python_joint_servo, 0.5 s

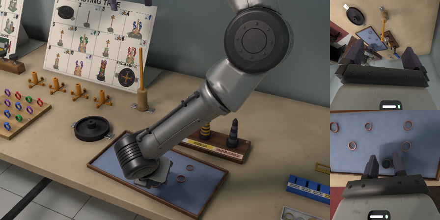R joints -25 30 -83 73 -70 -64 -49, -78 -197 38, 59 -2 -81, -3 -100 0, 36. L joints 23 20 -62 118 46 -102 117, 279 13 319, -20 -18 -96, 67 -74 0, 94. Torso joints 728. Base. Camera -669 -430 670, 77 27 -57, 34 -94 0
right.servo_j([-0.443, 0.517, -1.449, 1.272, -1.219, -1.122, -0.849])
right.gripper.move(0.036)
left.servo_j([0.401, 0.357, -1.089, 2.060, 0.804, -1.775, 2.041])
left.gripper.move(0.094)
torso.move(0.728)
base.move(0.000, 0.000, 0.000)

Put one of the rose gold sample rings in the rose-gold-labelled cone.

right.servo_j([-0.433, 0.489, -1.451, 1.209, -1.231, -1.106, -0.813])
right.gripper.move(0.024)
